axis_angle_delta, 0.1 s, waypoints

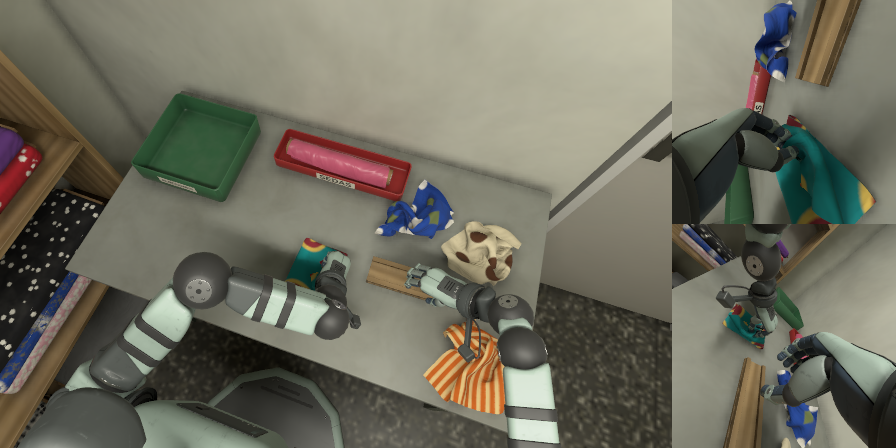R 474 -269 149, 8 25 -97, 33 91 26, 39, tips 12 14 105, 18 66 105, 3 66 106, -11 65 102. L 489 -66 34, 9 36 -93, -99 14 -4, 1, tips 14 -34 103, 19 -48 105, 4 -48 105, -11 -43 102. Base. Camera 220 -182 957, 39 15 -91, 34 -94 -1

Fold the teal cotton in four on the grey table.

right position: 0.0 0.1 0.0; rotation: -0.39 -0.04 -0.92 0.4; gripper: 4.0; thumb: 0.0 0.1 0.0; index: 0.0 0.0 0.0; middle: 0.0 -0.1 0.0; ring: 0.0 0.0 0.0
left position: 0.0 1.5 1.4; rotation: -0.08 -0.23 -0.97 0.2; gripper: 0.0; thumb: 0.0 -1.2 -0.5; index: -0.2 0.9 -0.3; middle: 0.0 0.4 -0.2; ring: 0.0 -0.1 0.0
base: 0.0 0.0 0.0
